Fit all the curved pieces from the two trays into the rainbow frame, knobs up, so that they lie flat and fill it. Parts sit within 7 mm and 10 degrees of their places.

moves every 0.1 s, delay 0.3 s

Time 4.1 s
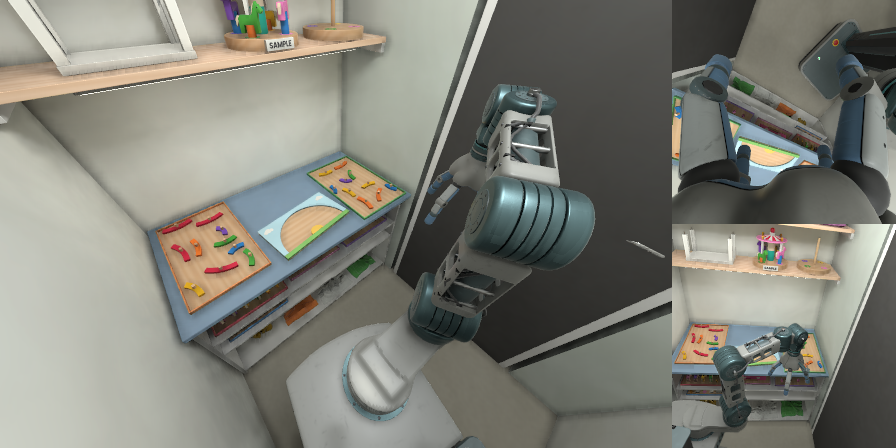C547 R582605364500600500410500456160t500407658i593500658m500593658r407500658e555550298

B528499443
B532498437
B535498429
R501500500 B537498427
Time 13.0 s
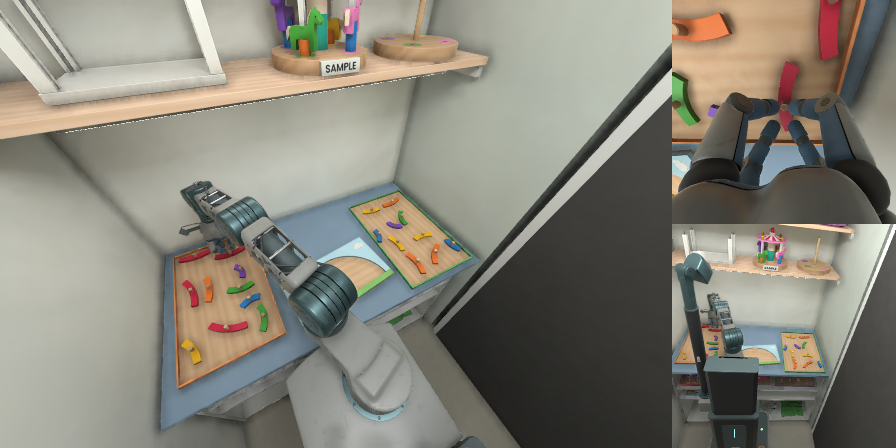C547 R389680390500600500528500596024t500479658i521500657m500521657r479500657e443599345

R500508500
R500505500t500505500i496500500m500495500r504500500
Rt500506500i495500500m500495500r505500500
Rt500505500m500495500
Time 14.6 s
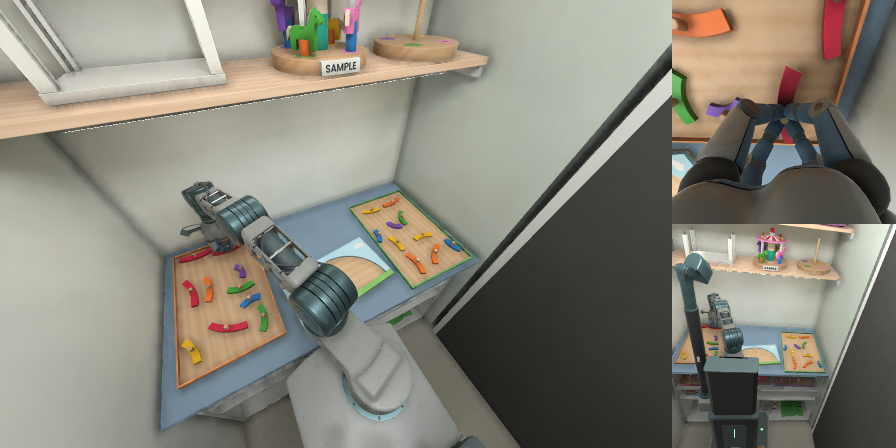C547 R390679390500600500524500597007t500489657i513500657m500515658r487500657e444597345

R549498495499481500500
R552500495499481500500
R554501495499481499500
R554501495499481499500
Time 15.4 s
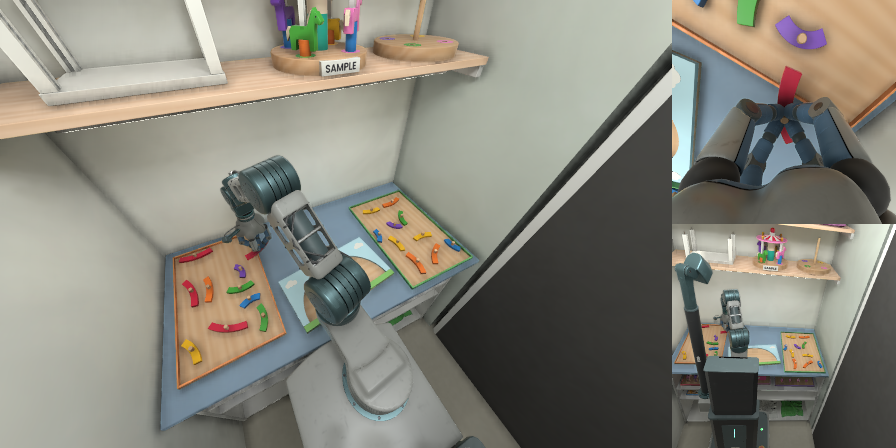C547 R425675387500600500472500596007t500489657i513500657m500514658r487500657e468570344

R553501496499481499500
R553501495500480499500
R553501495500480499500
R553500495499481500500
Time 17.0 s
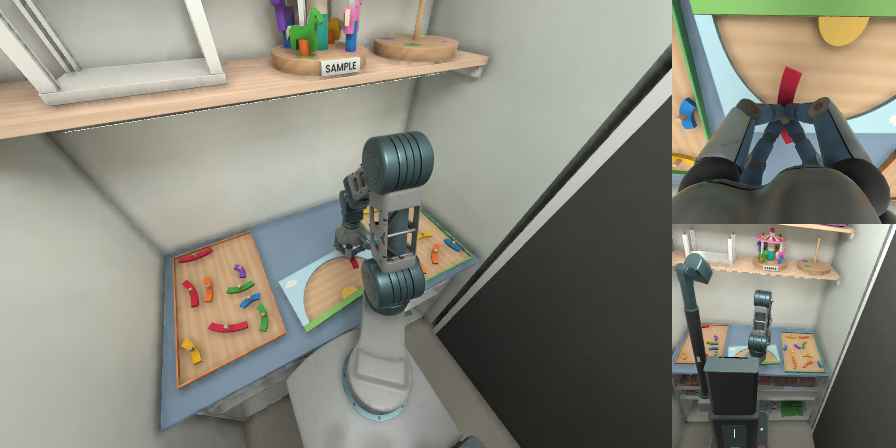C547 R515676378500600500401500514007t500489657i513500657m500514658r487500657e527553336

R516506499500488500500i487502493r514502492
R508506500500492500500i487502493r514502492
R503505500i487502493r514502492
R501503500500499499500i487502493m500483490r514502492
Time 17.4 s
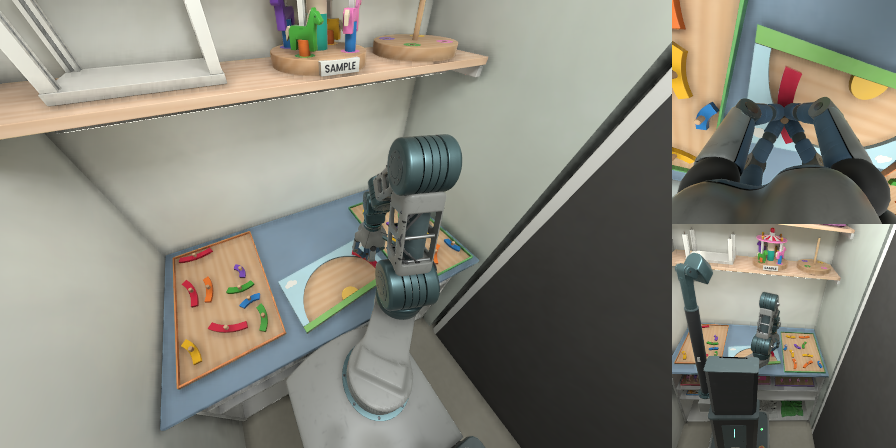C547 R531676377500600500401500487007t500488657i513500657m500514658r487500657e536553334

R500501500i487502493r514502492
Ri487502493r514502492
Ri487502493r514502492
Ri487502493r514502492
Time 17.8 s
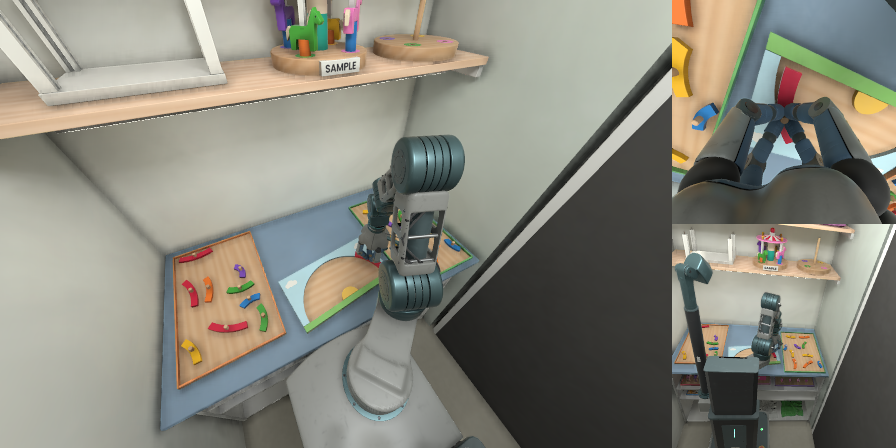C547 R533678377500600500402500480007t500488657i513500657m500514658r487500657e537554336

Ri487502493r514502492
R500503500i487502493r514502492
R500508499500500501500i487502493r514502492
R501511499i487502493r514502492
R501512499i487502493r514502492
R500512499501501500500i487502493r514502492
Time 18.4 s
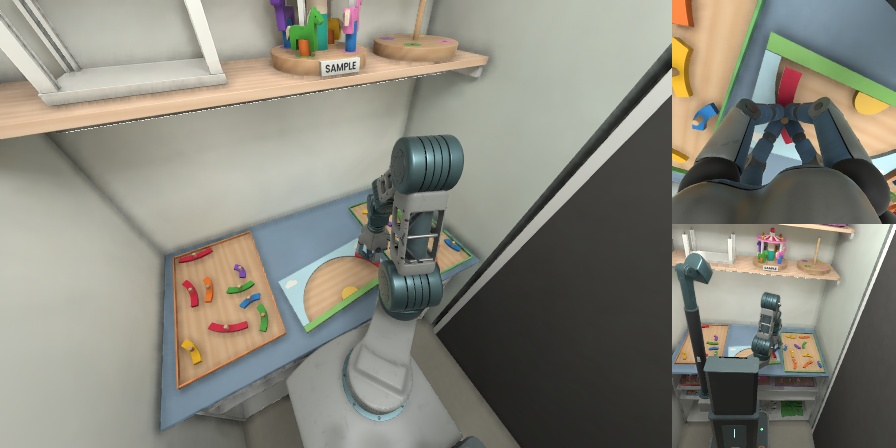C547 R533679377501600500402501480007t500488657i513500657m500514657r487500657e537554336

R500511499i487502493r514502492
R503509500500500500500i487502493r514502492
R507507502i487502493r514502492
R507506502i487502493r514502492
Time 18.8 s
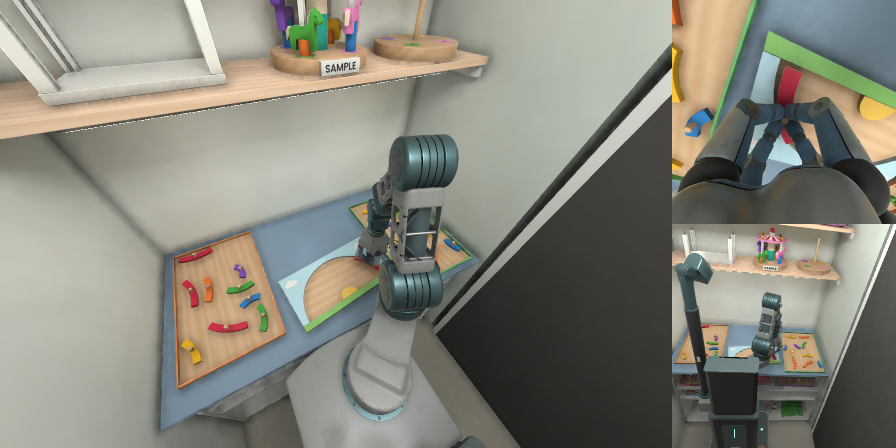C547 R533683376500600500402500480007t500488657i513500657m500514657r487500657e537556340

R505505501i487502493r514502492
Ri487502493r514502492
Ri487502493r514502492
R500501500i487502493r514502492
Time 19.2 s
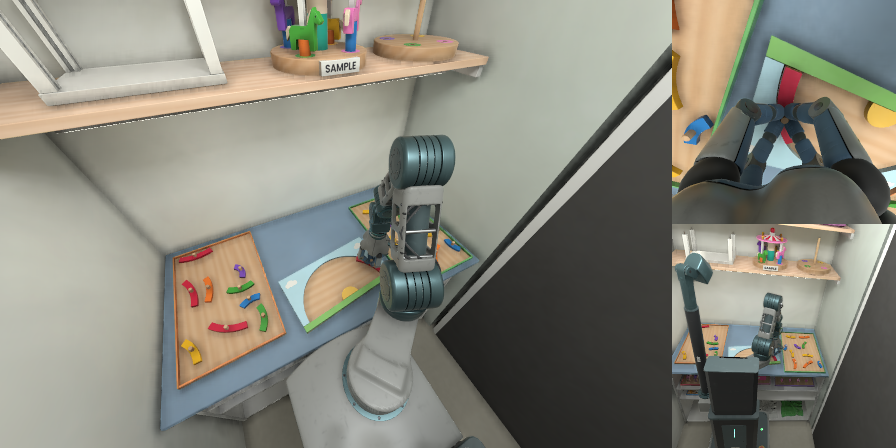C547 R535687377500600500402500480007t500488657i513500657m500514657r487500657e538557343

Ri487502493r514502492
Ri487502493r514502492
Rt500507497i490502495m500487493r511502494
Rt500502499i497501498m500496498r504501498
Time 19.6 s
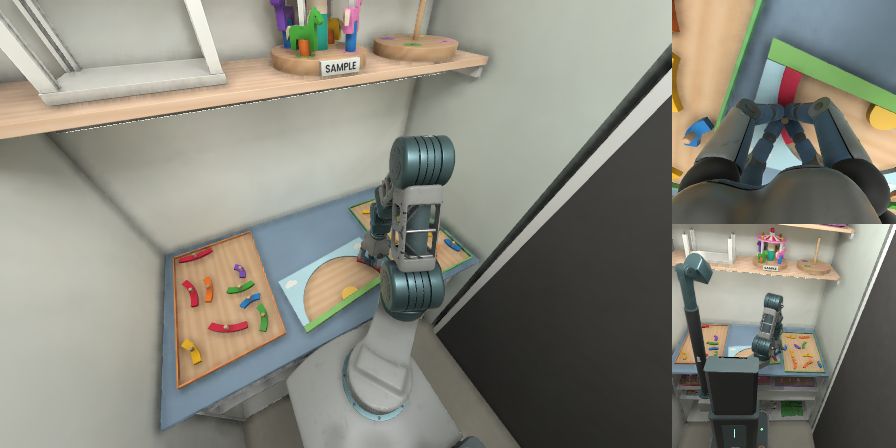C547 R536687377500600500402500480007t500488657i513500657m500514657r487500657e538558344

Rt500499500i501500500m500501500r499500500
Rt500497500i503500500m500503500r497500500
Rt500495500i505500500m500505500r495500500
Rt500491500i508500500m500508500r492500500
Rt500491500i506500500m500507500r494500500
Rt500493500i503500500m500504500
R500500500t500498500r499500500
R500496500t500501500
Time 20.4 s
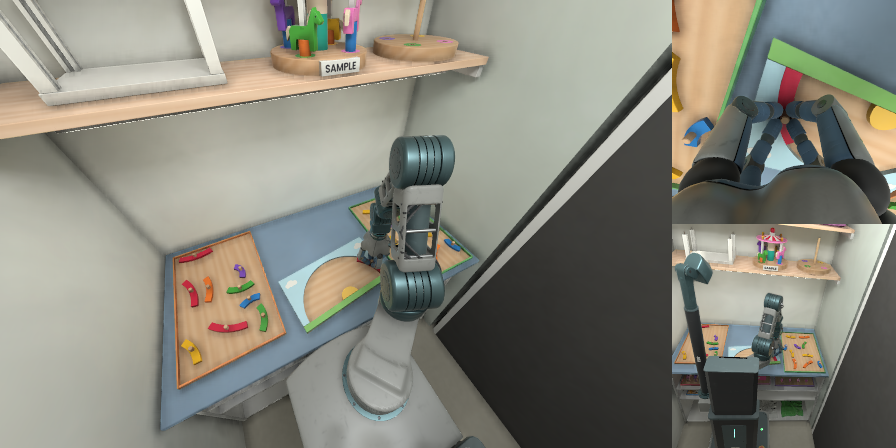C547 R536687377500600500402500480015t500484657i517500657m500518657r483500657e538558344

R499491500m500498500
R497487500500498500500
R492484500501496501500
R483486501502493502500
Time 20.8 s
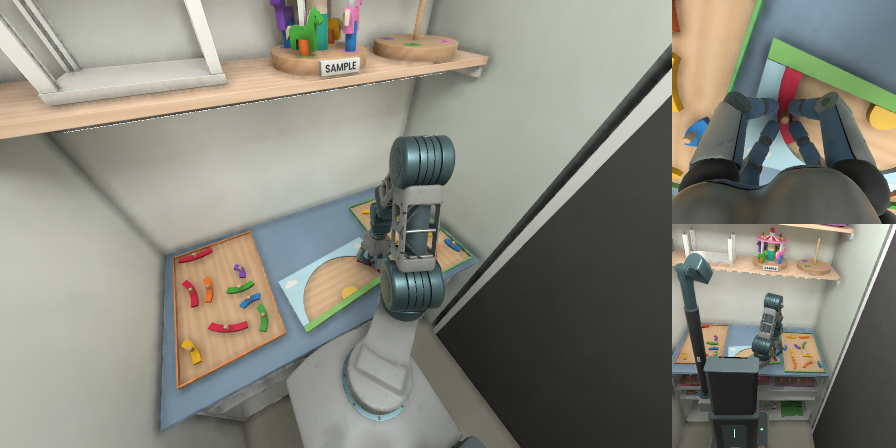C547 R536687377500600500402500480027t500477657i521500657m500523657r478500657e538558343

R474490501502491502500
R463495502502489502500
R454498502502488502500
R447500502502488502500
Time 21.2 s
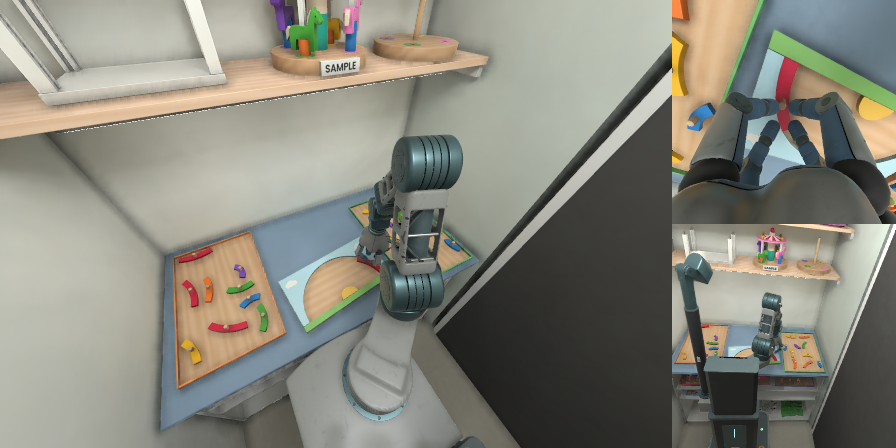C546 R532681377498600502403499475024t500478657i521500657m500521657r478500657e537555337

R444501503503488502500
R443501503503489502500
R442501502503489502500
R442500503503488502500
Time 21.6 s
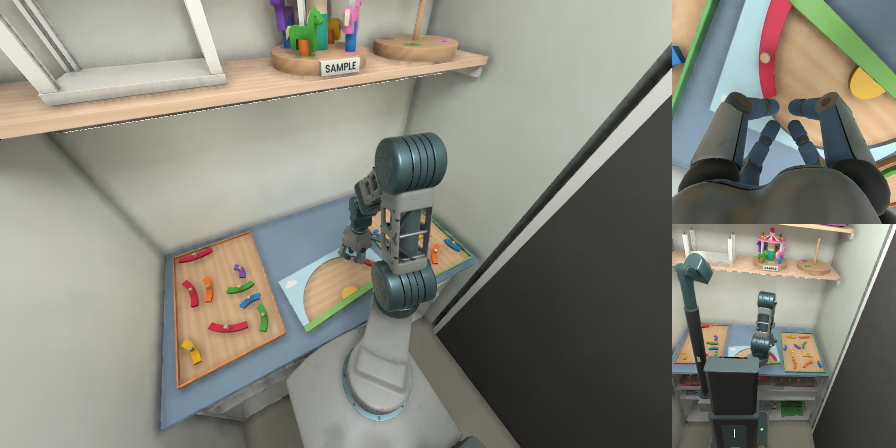C547 R514679378495600504409497459024t500478657i521500657m500521657r478500657e529554337

R442500502503488501500
R443501502503488501500
R442501503504488502500
R443500503504489502500
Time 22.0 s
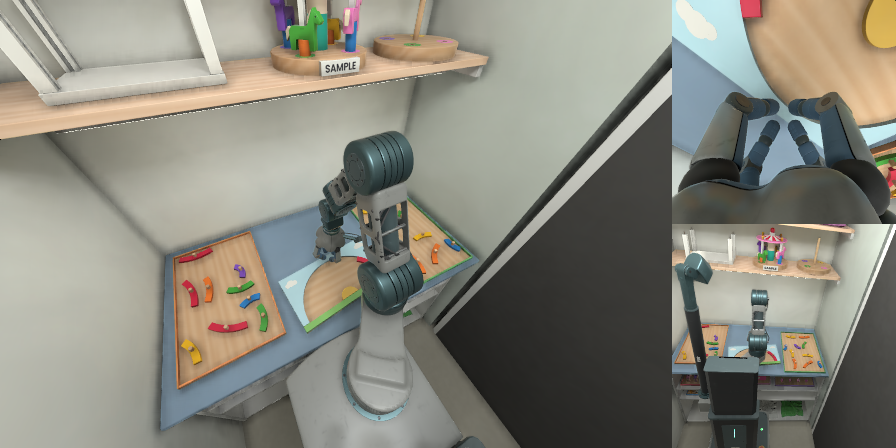C547 R489679379492599508417497444024t500478657i521500657m500521657r478500657e516555339

R443500502504489502500
R442501502504488501500
R442501503504488501500
R443500503504489501500
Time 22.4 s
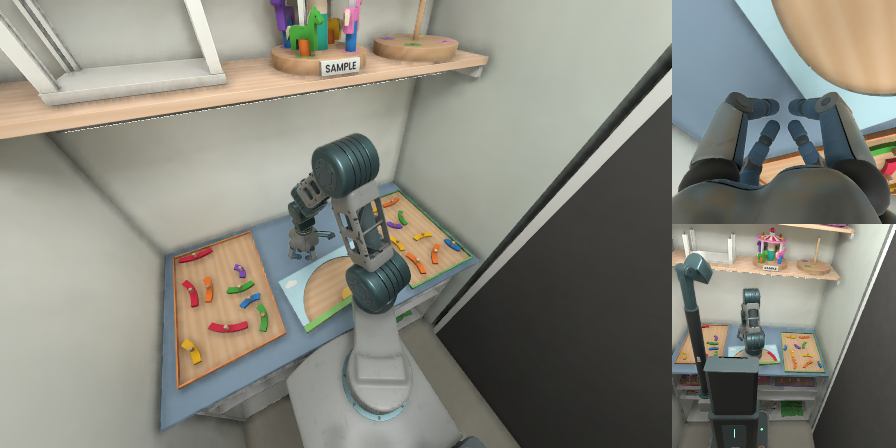C547 R465679380489599511428499431024t500478657i521500657m500521657r478500657e502558340

R443500502504489502500
R443500502505489502500
R443501503505488501500
R443501503505488501500
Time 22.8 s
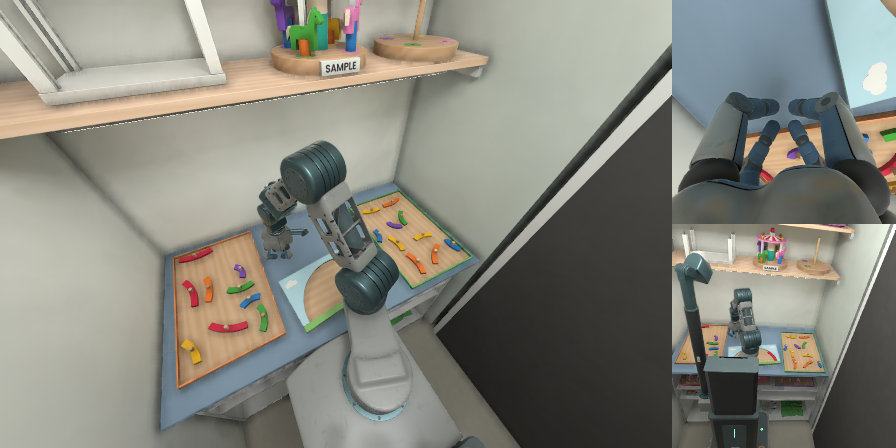C547 R441679381486598514441502420024t500478657i521500657m500521657r478500657e487562341

R443501503505489501500
R443500502505489501500
R442500502505489501500
R442500503505489501500
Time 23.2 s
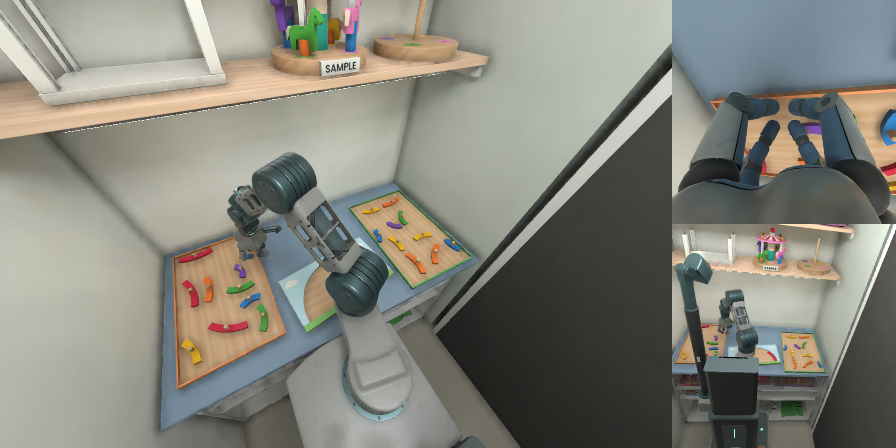C547 R416679383482597517455507411024t500478657i521500657m500521657r478500657e472569341

R443500503505489500500
R443501503505489500500
R443501503506489501500
R446501503506489501500
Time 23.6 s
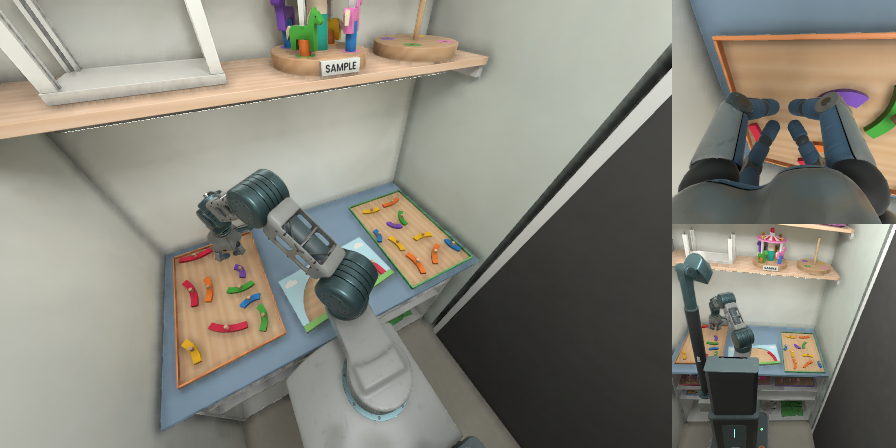C547 R392679384479596520470513406024t500478657i521500657m500521657r478500657e458578340

R451500502506489500500
R460502502505490500500
R470504502505491501500
R482505502504493501500
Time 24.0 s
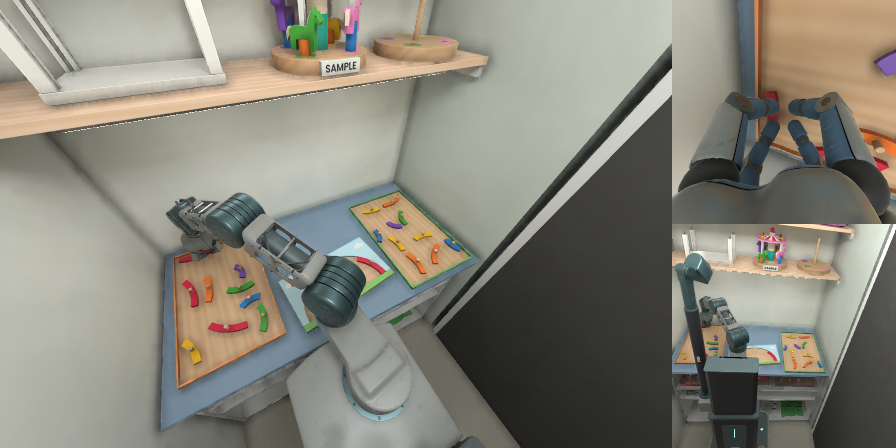C547 R368680385475594523486520403024t500478657i521500657m500521657r478500657e443592337

R490505501503496501500
R496505501
R498503500501499500500
R500501501
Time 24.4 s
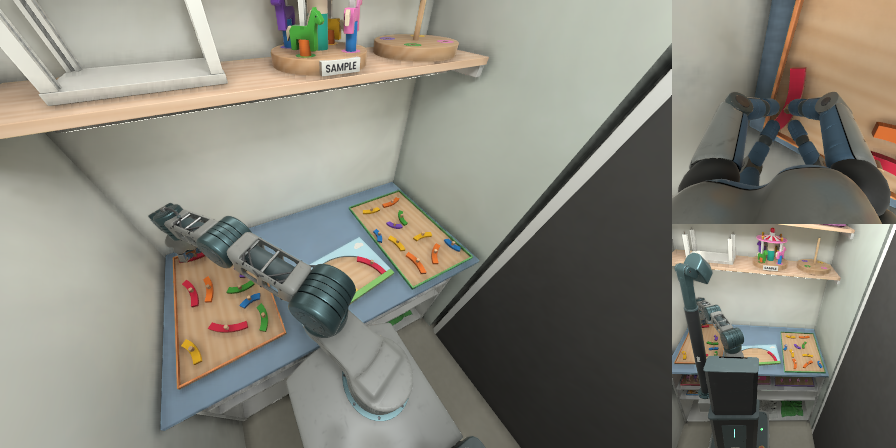C547 R355681385473593525499526403024t500478657i521500657m500521657r478500657e434606334

hold
hold
hold
R500506500500501500500
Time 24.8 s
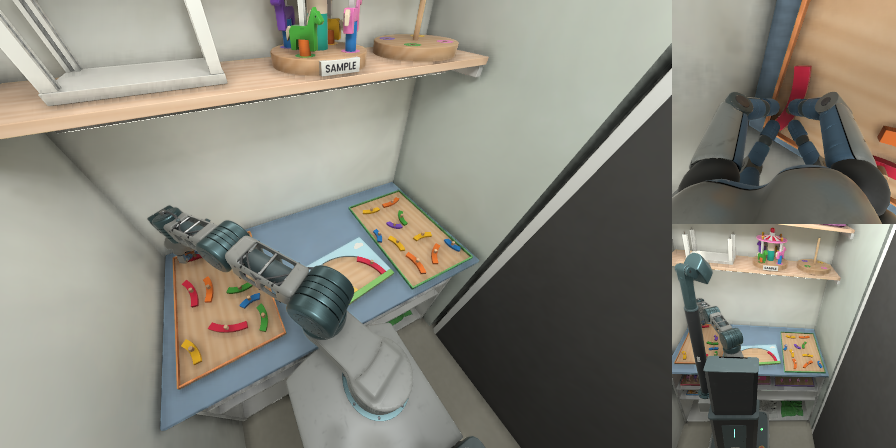C547 R354682385472593526501527404024t500478657i521500657m500521657r478500657e433608333

R500511500
R500513501
R500512501t500505500i496500500m500495500r504500500
R500508500
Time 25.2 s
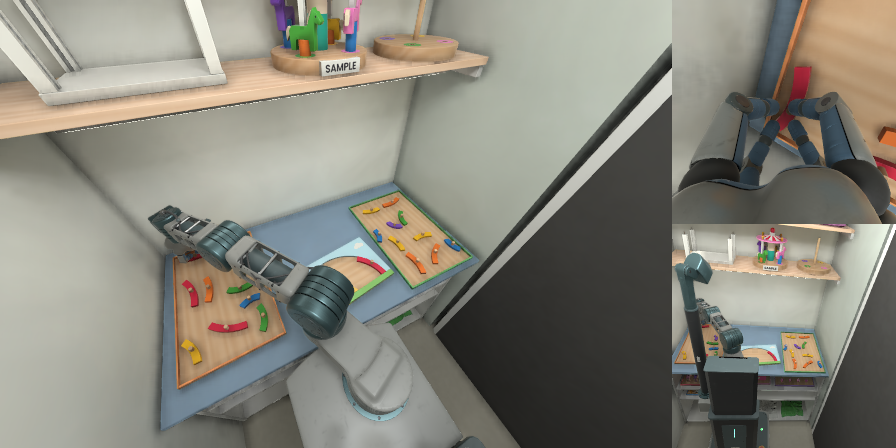C547 R354682386472592526500527404024t500478657i521500657m500521657r478500657e433608333

R499505499t500505500m500495500r505500500
R500504499t500505500i497500501r505500500
Rt500505500i497500501m500501500r505500500
Rt500505500r505500500
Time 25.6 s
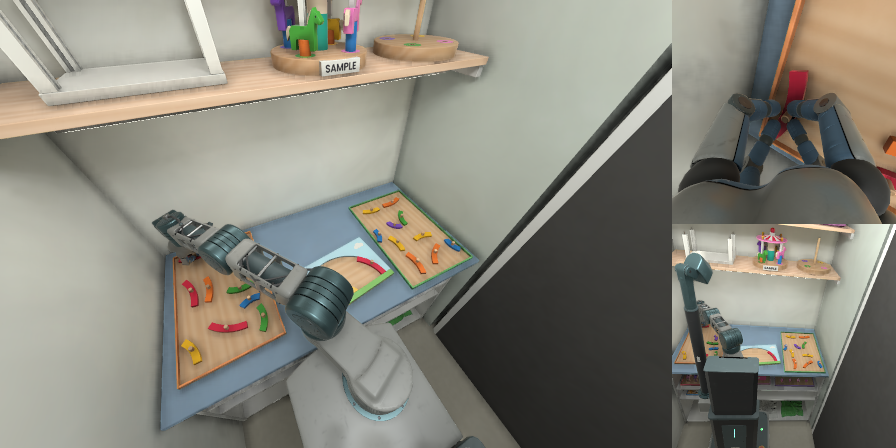C547 R354687386472592526500527404018t500482658i518500657m500518658r481500657e433611333

Rt500501500i501500501m500499500r501500500
Rt500504498i496500498m500492497r507500497
Rt500507496i491500495m500486494r513500493
R500500500t500510494i487500493m500483491r516500491
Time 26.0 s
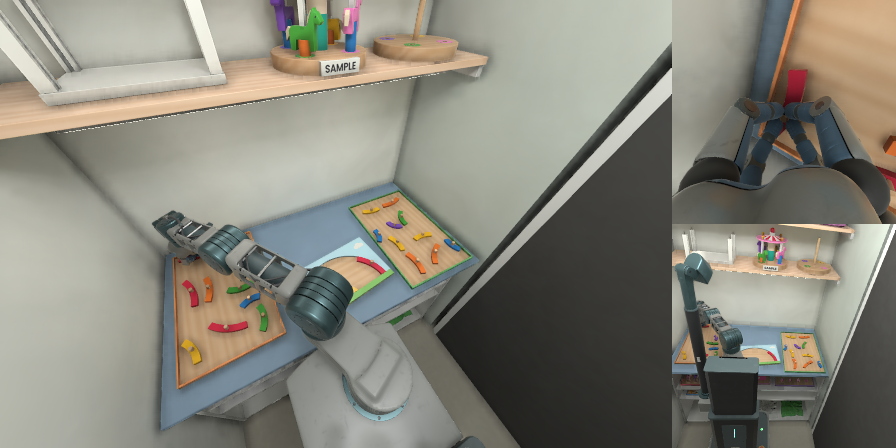C547 R354687386472592526500527404012t500487658i514500657m500517657r485500658e432612333

R500497501m500485492
R500489501t500507496i490500495m500488494r512500493
R500481499500501501500t500505497i493500496m500490495r509500495
R503477498500504501500
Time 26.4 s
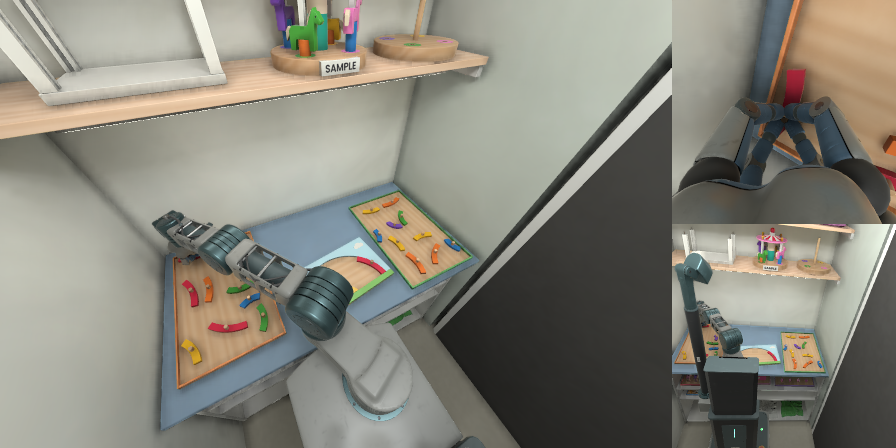C547 R354687386473593526500527404008t500488657i513500656m500515657r486500657e433611333

R508478497500507500500
R515481494500512499500
R523486490499516499500
R534491486499519499500i492501496r510501495e517466493
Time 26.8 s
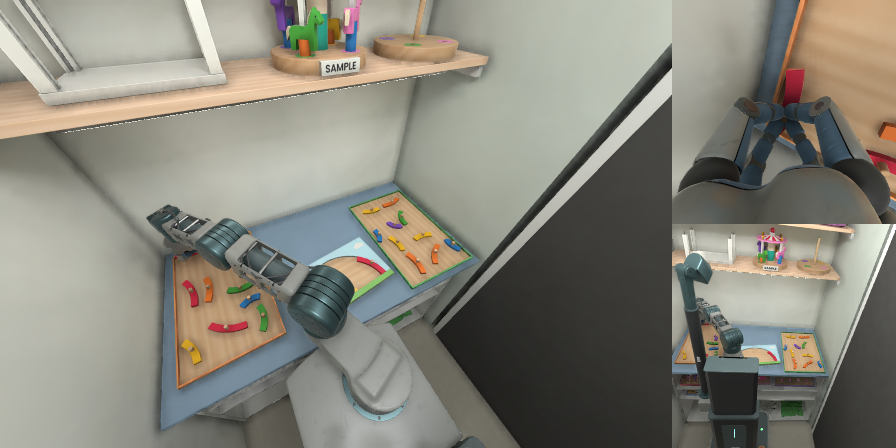C547 R355680385473592527496527404008t500488657i513500656m500515657r486500657e434606333

R543495483499520499500t500506497i490501495m500488494r512501494
R548498480500520499500t500507496i489501494m500487493r513501492
R550500478500520499500t500508496i488501493m500486492r514501492
R552501477499520499500i488501493r514501492
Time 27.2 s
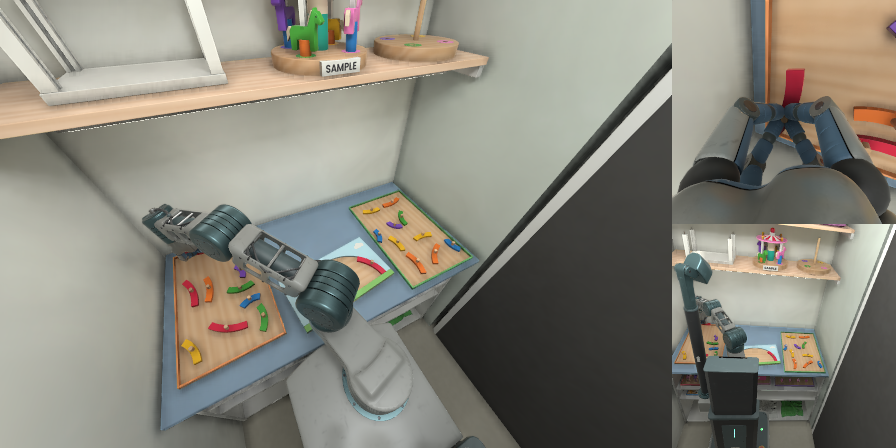C547 R366674381480593532474527407008t500488657i513500656m500515657r486500657e438593330

R553501479498520499500i488501494r514501493
R553501479499520499500i488501494m500486493r514501493
R552501478499521499500
R552501478499521499500
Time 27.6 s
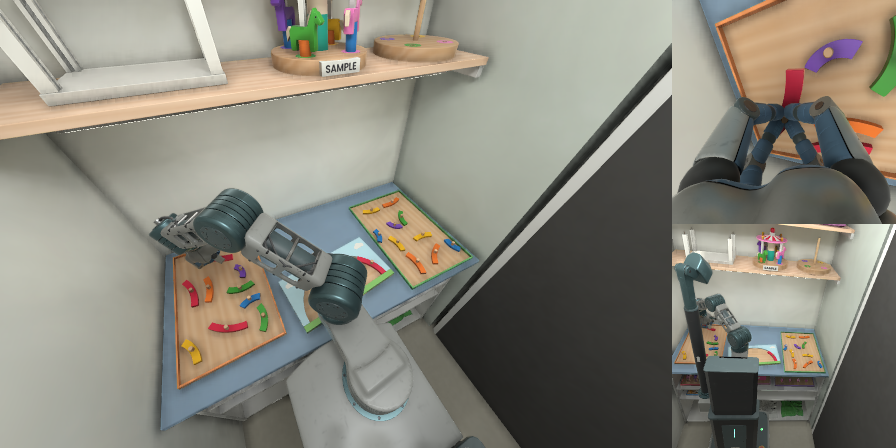C547 R387674372490593536448526419008t500488656i513500656m500514657r486500657e449578326

R552501479499521499500
R552501478499520499500
R552501478498520499500
R552501478498521499500
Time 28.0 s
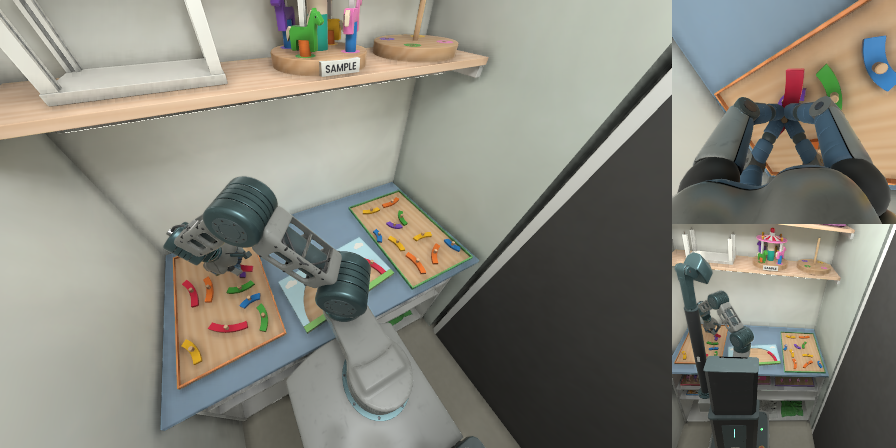C547 R410674363501593537427526437008t500488656i513500656m500515657r486500657e459569322

R552501479499521499500i488501493r514501492
R552501478499520499500
R553500478499520500500
R552501478499521500500
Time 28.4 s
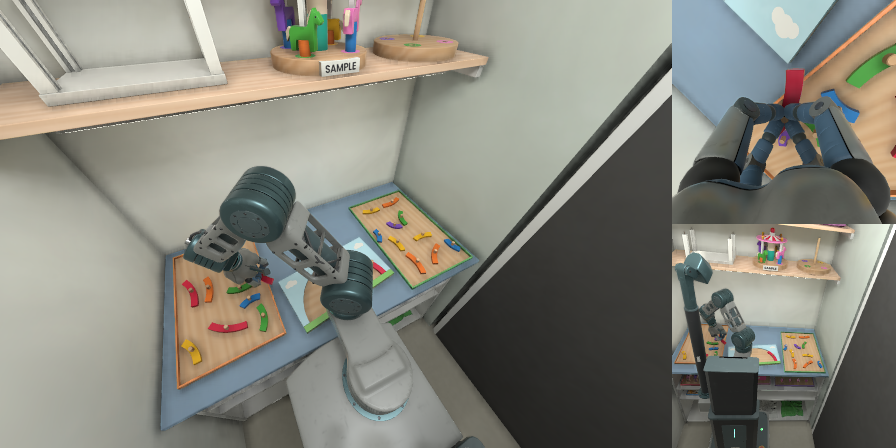C547 R432674354511593534411525461008t500488656i513500656m500515657r486500657e469562318

R551501479498521500500e530492500
R548501480498521499500e534495503
R545501482499520499500i488501493r514501492e532498503
R536502485499519500500i488501493r514501492e524499503
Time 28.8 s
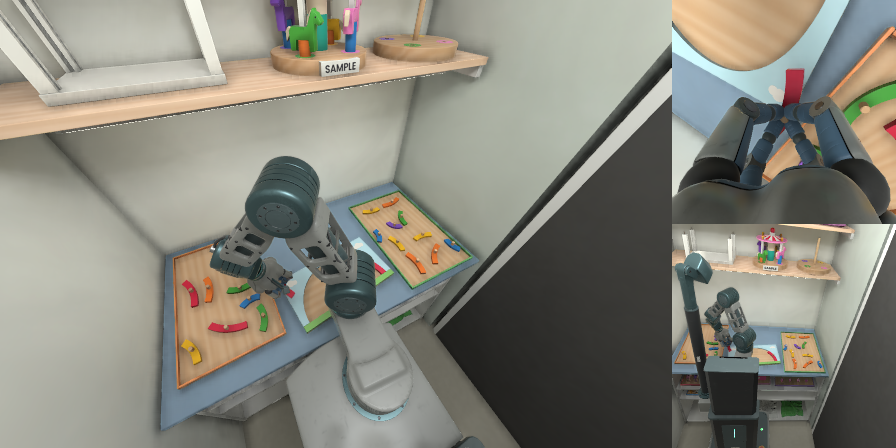C547 R454674345519594529404524488008t500488656i513500656m500515657r486500657e480556316

R526504488499517500500t500507497i488501493r514501492e515501503
R516506493499513500500i488501493r514501492e507502503
R509507496499509499500i488501493r514501492e502504503
R503505498i488501493r514501492
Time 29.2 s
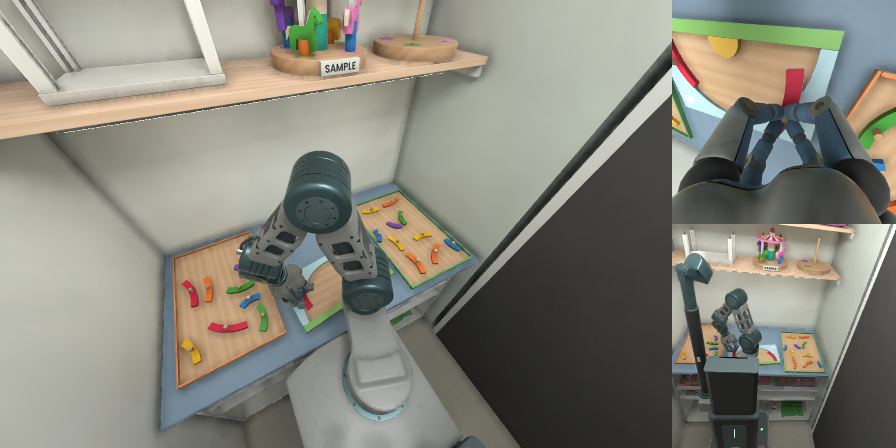C547 R471674338526594522404523515008t500488656i513500656m500515657r486500657e493554317

R500503499499501500500i488502493r514502492
R499502500i488502493r514502492
Ri488502493r514502492
Ri488502493m500486492r514502492
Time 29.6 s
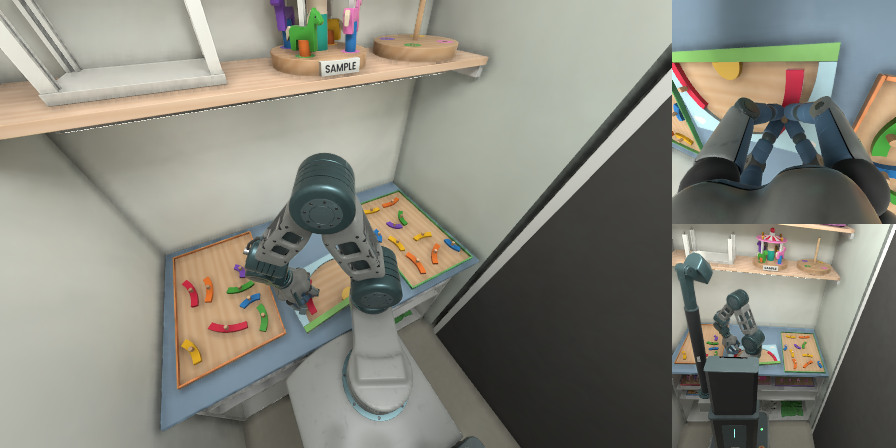C547 R475677336529594518406524525008t500488657i513500656m500515657r486500657e495556318

Ri488502493r514502492
Ri488502493r514502492
R500504500500500501500i488502493r514502492
R500510499499501504500i488502493r514502492
R501514498499501505500i488502493r514502492e503506502
R501514499i488502493r514502492e500508502
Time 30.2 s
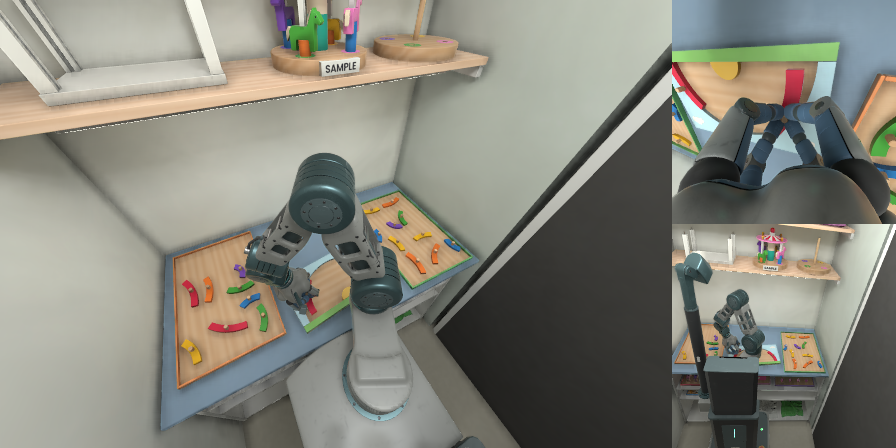C547 R475677337529594518406524525008t500488657i513500656m500514657r486500657e495556318

R501512500i488502493r514502492
R499510500i488502493r514502492
R498509498i488502493r514502492
R497508495i488502493r514502492
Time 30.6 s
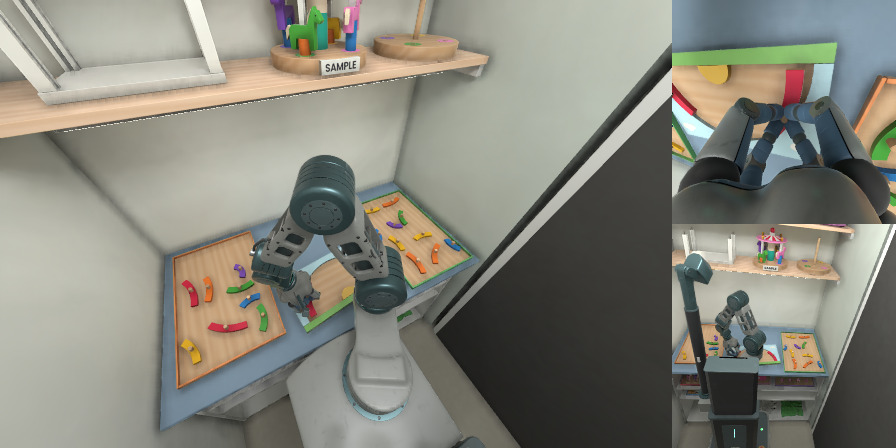C547 R475681336524595517405520525008t500488657i513500656m500514657r486500657e494557319

R497506494i488502493r514502492
R497505496500500501500i488502493r514502492
Ri488502494r514502492
R500502499i488502494r514502492
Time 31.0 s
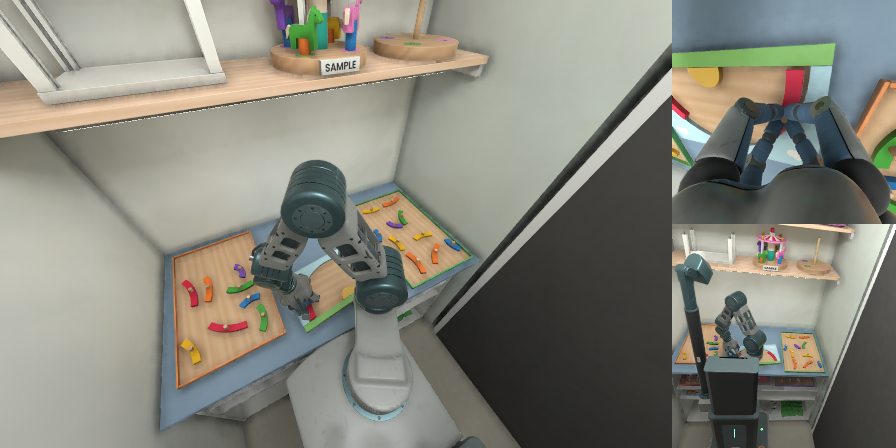C547 R474685336524596517405520525008t500488657i513500656m500514657r486500657e491559319

Ri488502494r514502492
Ri488502494r514502492
Ri488502494r515502492
Rt500505497i491502495m500489495r511502494
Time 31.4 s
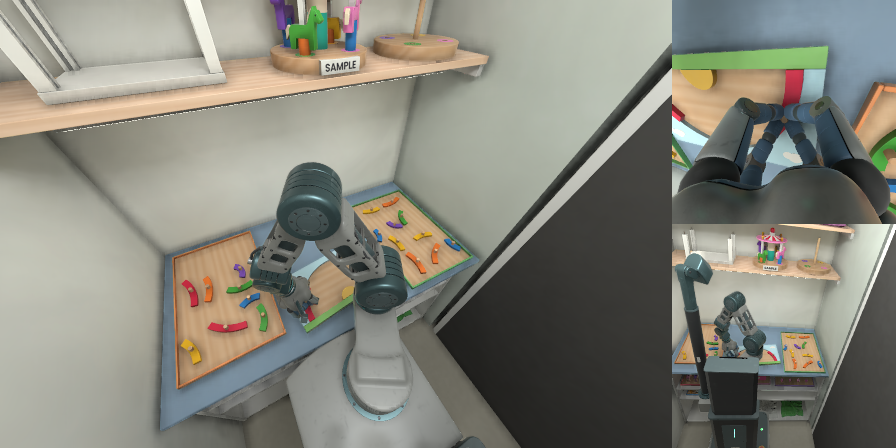C547 R473686334523596517405519525008t500488657i513500656m500514657r486500657e490560318

Rt500502499i497501498m500496498r504501498
Rt500499500i501500500m500501500r499500500
Rt500497500i503500500m500503500r497500500
Rt500495500i505500500m500505500r495500500
Rt500492500i509500501m500507500r494500500
Ri510500502m500505500
Ri511500503m500504501
Ri511500503m500503501r499500500
